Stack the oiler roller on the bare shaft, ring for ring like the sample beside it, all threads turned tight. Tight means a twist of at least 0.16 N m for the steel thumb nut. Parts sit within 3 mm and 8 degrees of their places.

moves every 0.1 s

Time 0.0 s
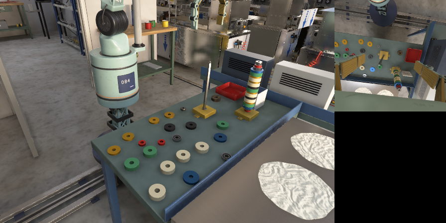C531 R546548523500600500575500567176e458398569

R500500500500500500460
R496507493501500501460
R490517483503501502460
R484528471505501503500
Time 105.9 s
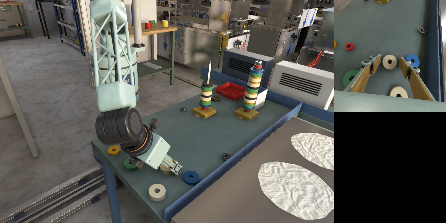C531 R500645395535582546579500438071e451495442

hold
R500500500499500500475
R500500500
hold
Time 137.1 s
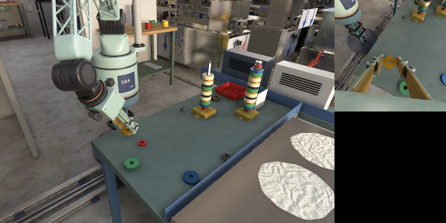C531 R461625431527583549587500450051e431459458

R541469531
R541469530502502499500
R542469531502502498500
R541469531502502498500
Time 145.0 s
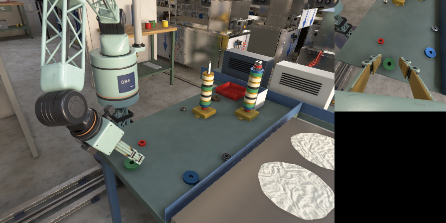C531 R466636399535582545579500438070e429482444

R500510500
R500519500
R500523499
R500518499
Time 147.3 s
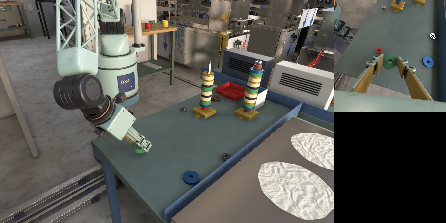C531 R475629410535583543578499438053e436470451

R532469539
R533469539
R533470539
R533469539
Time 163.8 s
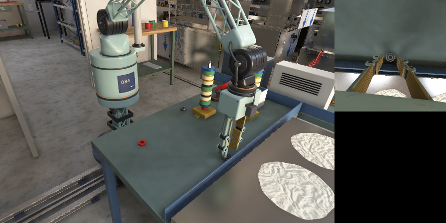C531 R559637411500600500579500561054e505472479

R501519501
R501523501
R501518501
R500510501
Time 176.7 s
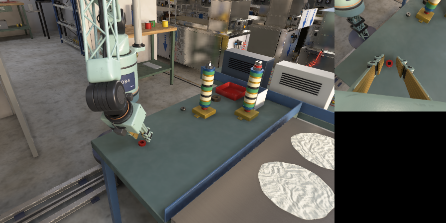C531 R473641431520582554594500466047e444473451

R499518499
R499510500
R500505500
hold
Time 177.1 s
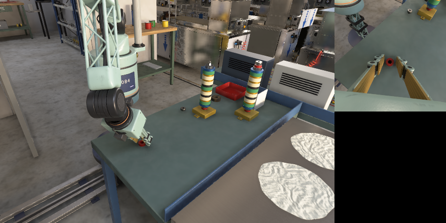C531 R472645431520582554594500466047e444477449

R500500500499500500475
hold
hold
hold
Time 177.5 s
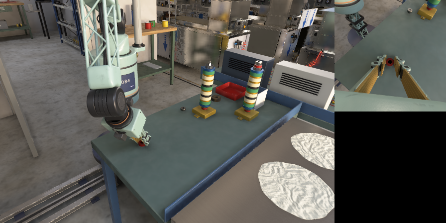C531 R472645431520582554594500466031e444476449

hold
hold
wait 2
R503484502
R507468506500501500500
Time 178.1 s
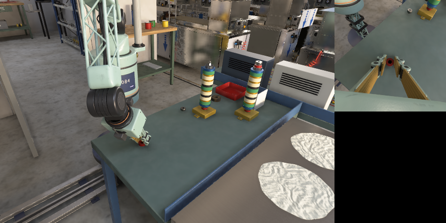C531 R473643431520582554594499466030e444475450

R517459515500503501500
R528461525501504500500
R534462530502504500500
R535462531502504500500
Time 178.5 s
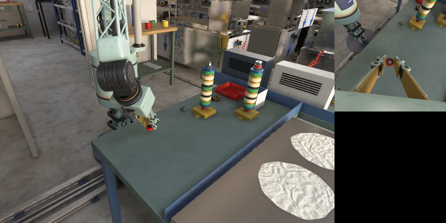C531 R483627440522583552592500461030e449459461

R535463531502504499500
R536464531502505499500
R536463531502505499500
R536463531502505499500
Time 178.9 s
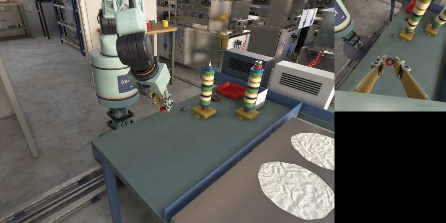C531 R497612452525583550589500455030e455445475

R536463531502504498500
R535463531502504498500
R536463531502505499500
R536463531502505499500
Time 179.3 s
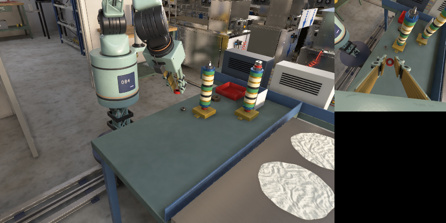C531 R511597465528583548586500449030e460432490

R536463531502505499500
R536463531502505498500
R535463531502505498500
R535464531501505498500
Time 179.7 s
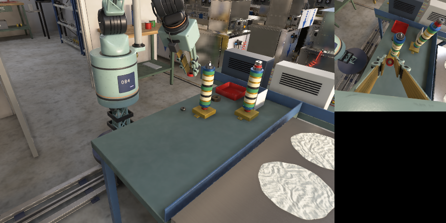C531 R526581478532583546582500443030e463422507

R535466530502504499500
R535470530502504499500
R533481527
R529493525501502498500
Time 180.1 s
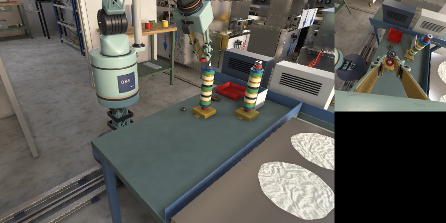C531 R540570490533583544579501439030e465415520

R524503520
R519506516
R512506510
R506503504
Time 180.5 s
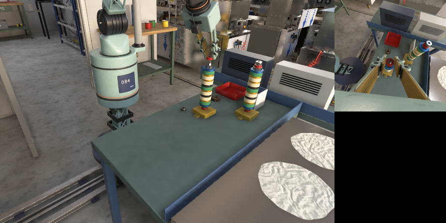C531 R548571497535582545579500438030e469415523

R501500501
hold
hold
R500505500
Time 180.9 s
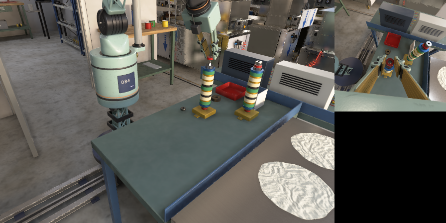C531 R548571497536582545579500438030e469415523

R500510500
R500512500
R500511500
R500511500500500500500
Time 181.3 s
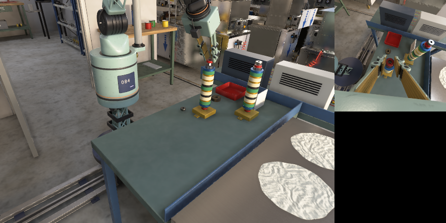C531 R548575497535582545579500438030e471417521

R500511500
R500507500
R500502500500500500514
R500500500
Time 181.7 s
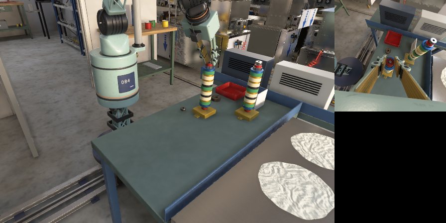C531 R548578497536582545579500438031e472418519

hold
hold
hold
hold
R491496488
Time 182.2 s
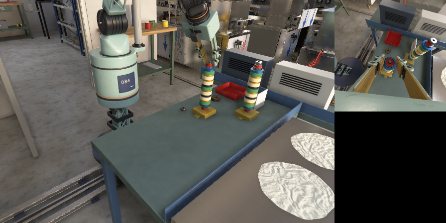C531 R548578497535582545579500439045e472418519

R480491475
R470490462
R467493459500499500500
R469503463498495500500
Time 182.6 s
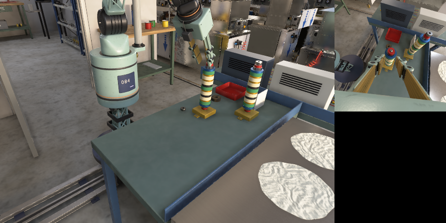C531 R538575484536582545579499439045e465419513

R472511473495489500500
R480519488493485500500
R487521500492483500500
R492522508491482501500
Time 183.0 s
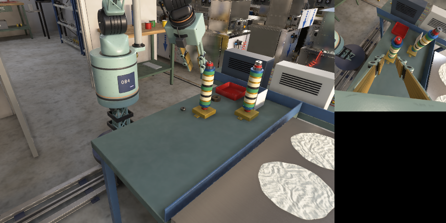C531 R529581478529584545589494454045e465422508

R495522510490481501500
R496522512490481500500
R496521513491481500500
R496521513492482500500
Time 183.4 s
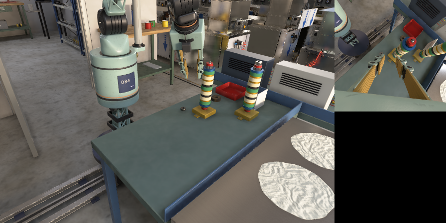C531 R527590482518590540597489480045e471422510

R498521512491482500500
R497521513491482499500
R497521513491482499500
R496521513491482500500
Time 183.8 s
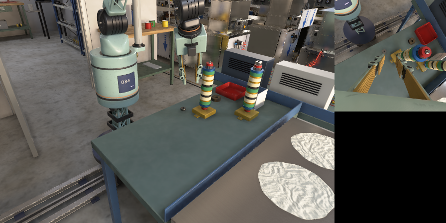C531 R526599487510594533599487507045e476423513

R497521512491482500500
R497520513491482500500
R496520512492482499500
R497521513492482499500
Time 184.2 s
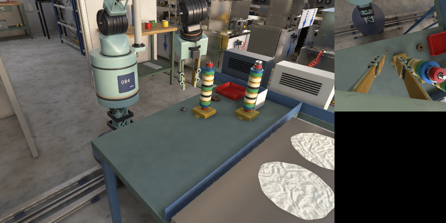C531 R524608493504597524593488534045e482424517

R496521513491483499500
R497521513491483499500
R497520513491482499500
R497522512492482500500
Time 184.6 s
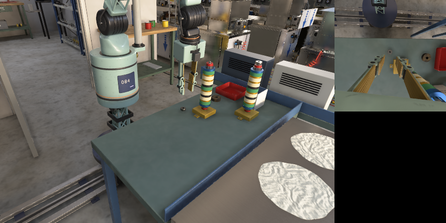C531 R523617498501599513581492558045e488425521

R497524513492482500500
R497529511492483499500
R497533510492484499500
R498532507495490499500
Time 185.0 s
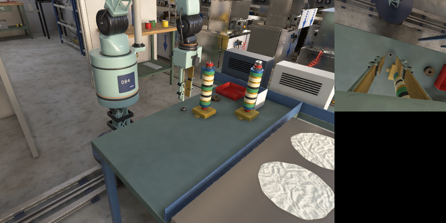C531 R522628502500600502564499576045e498430521

R500527504
R499516500
R499507500
hold
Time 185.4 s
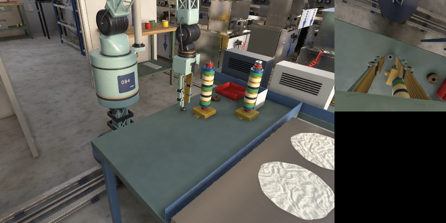C531 R521636503500600500562500579044e503436518

hold
hold
hold
R500510500
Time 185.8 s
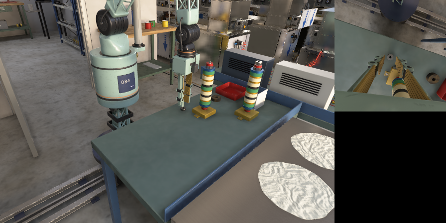C531 R521636503500600500562500578045e503436518

R500519501
R501522501
R500517501
R500510500
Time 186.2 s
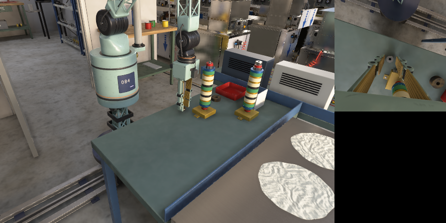C531 R522643504500600500562500578045e508442514

hold
hold
hold
R500500500500500500475
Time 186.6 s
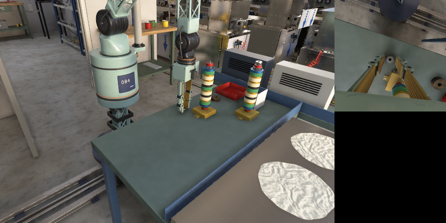C531 R522645503500600500562500578045e509443514

hold
hold
hold
hold
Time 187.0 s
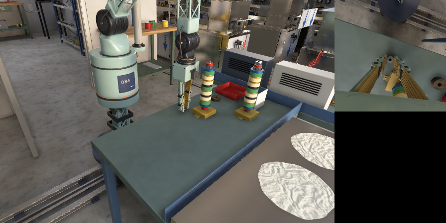C531 R522645503500600500562500578029e509443514

hold
hold
hold
R500484500
R500467500500499500500
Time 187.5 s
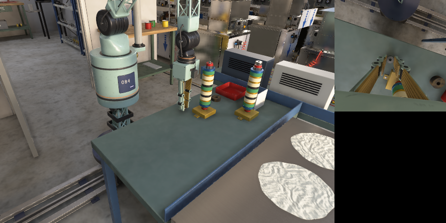C531 R522641503500600500562500579028e508441515

R501451500500495500500
R504448499500491501500
R506453499501486501500
R507461499501482501500
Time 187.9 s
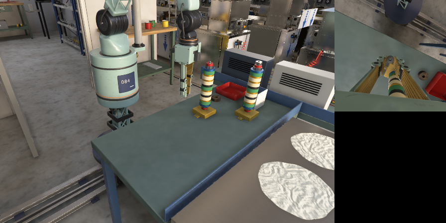C531 R523621503501600499549500587028e495426526

R509469498500479500500
R509470498500479500500
R508471498500480500500
R508471498500480500500
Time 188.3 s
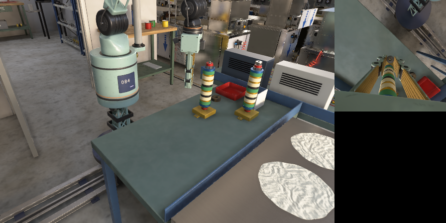C531 R526608502500600500522500598028e487418534

R508472499500480500500
R508471498500480500500
R508471497501480501500
R508471498501480501500
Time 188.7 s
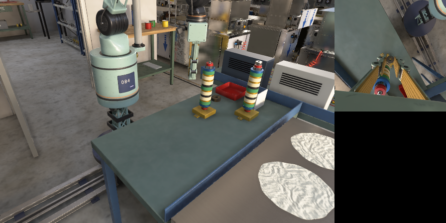C531 R530596502500600500493500600028e481413540

R509472498500480500500
R508471499500480500500
R508471498500480500500
R508471498500480500500
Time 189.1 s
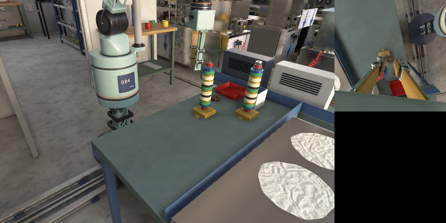C531 R533584501500600500465500594028e475408546

R508472498500480500500
R508472499500480500500
R510473498501481500500
R512476497501482500500
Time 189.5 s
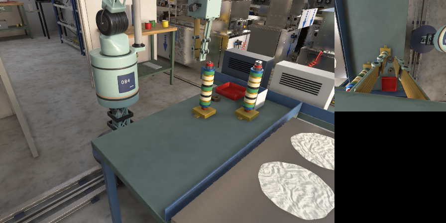C531 R537573500500600500440500580028e470405550

R518483495500485500500
R523492495500489500500
R526501495
R524505495
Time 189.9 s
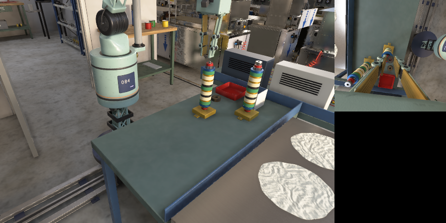C531 R546570498499600500430499571028e474407550

R515505497
R506503498
hold
R500500500
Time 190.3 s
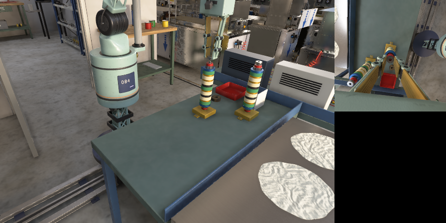C531 R549571498500600500430500572028e477408548

hold
hold
R500503500
R500506500
R500508500
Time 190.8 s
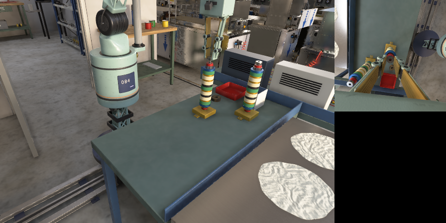C531 R549572498500600500430500572028e477409548

R500507500
R500505500
hold
hold
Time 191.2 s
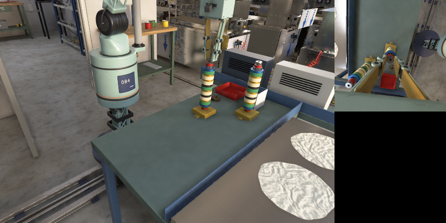C531 R549574498500600500430500572028e478409548

R500502500500517500500
R500502500500534500500
R500501500500543500500
R500501500500544500500
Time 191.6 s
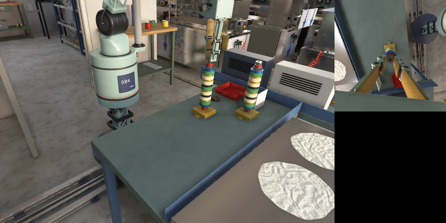C531 R549574498500600500469500595028e478409548

R500501500500545500500
R500501500500544500500
R500501500500544500500
R500501500500544500500
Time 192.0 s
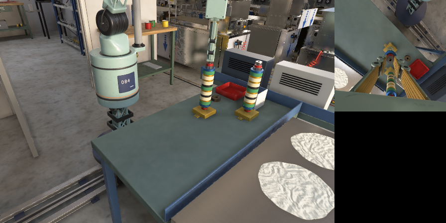C531 R549574498500600500531500595028e478409548

R500501500500544500500
R500501500500544500500
R500501500500544500500
R500501500500544500500
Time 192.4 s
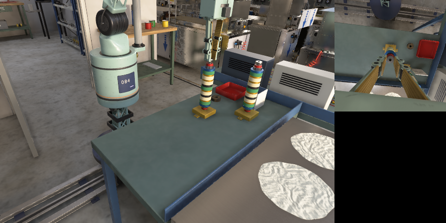C531 R549574498500600500581500558028e478409548

R500501500500543500500
R500501500500544500500
R500501500500544500500
R500501500500544500500
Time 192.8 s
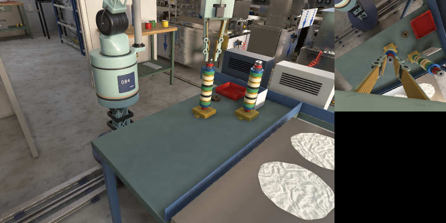C531 R549574498500600500600500499028e478409548

R500501500500543500500
R501501500500543500500
R501501500500544500500
R501501500500544500500
